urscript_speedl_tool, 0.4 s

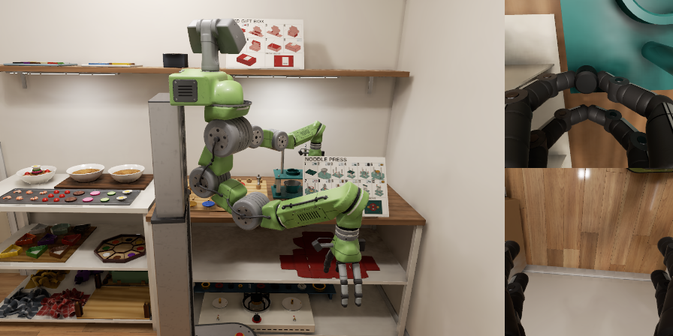R 255 597 830, 0 100 0, -12 0 99, 126, tips 18 -74 147, 18 74 147, -18 74 147, -18 -74 147. L 341 608 1814, -1 100 1, 5 -1 100, 14, tips 19 12 146, 18 -18 145, -18 -5 143, -18 5 143. Base. Camera 1522, 0 30 95, 100 -1 0

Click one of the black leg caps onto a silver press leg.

speedl(in_tool([0.001, 0.001, -0.001, 0.01, 0.00, 0.00]), a=5) # right
rq_move(0) # right
set_thumb([0.000, 0.000, 0.000]) # right
set_index([0.000, 0.000, 0.000]) # right
set_middle([0.000, 0.000, 0.000]) # right
set_ring([0.000, 0.000, 0.000]) # right
speedl(in_tool([0.001, -0.001, -0.018, 0.01, 0.00, 0.00]), a=5) # left
rq_move(255) # left
set_thumb([0.000, 0.007, 0.006]) # left
set_index([0.000, -0.007, 0.007]) # left
set_middle([0.000, -0.007, 0.007]) # left
set_ring([0.000, 0.009, 0.009]) # left
set_base([0.000, 0.000, 0.000])
